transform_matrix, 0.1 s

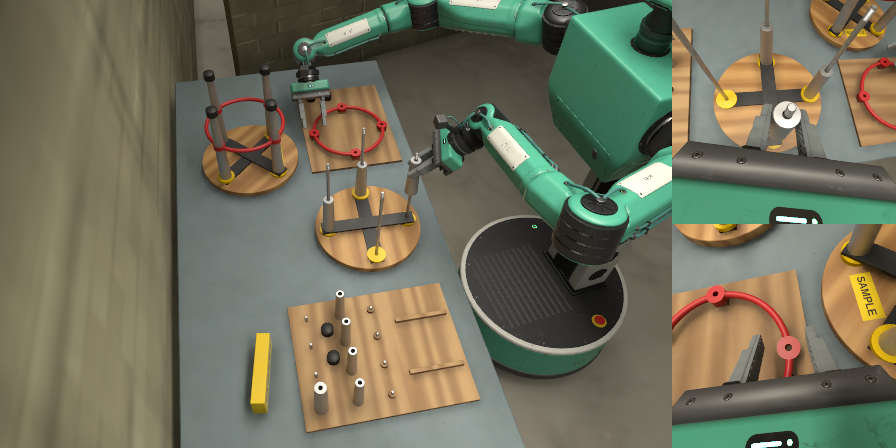R 699 -431 57, 8 70 -71, 99 -12 -1, 49. L 560 -38 211, 66 -27 -71, -38 -93 0, 28. Base. Camera 1021 787 1172, -19 -59 -79, -95 30 0
right matrix: 0.090 0.993 0.081 0.699 0.703 -0.121 0.701 -0.431 0.706 -0.006 -0.708 0.057; gripper: 0.049
left matrix: 0.653 -0.379 0.655 0.560 -0.270 -0.925 -0.266 -0.038 0.708 -0.003 -0.707 0.211; gripper: 0.028
base: 0.000 0.000 0.000

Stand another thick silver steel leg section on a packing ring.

right matrix: 0.090 0.993 0.081 0.698 0.703 -0.121 0.701 -0.431 0.706 -0.006 -0.708 0.057
left matrix: 0.653 -0.379 0.655 0.560 -0.271 -0.925 -0.266 -0.038 0.707 -0.004 -0.707 0.165; gripper: 0.000
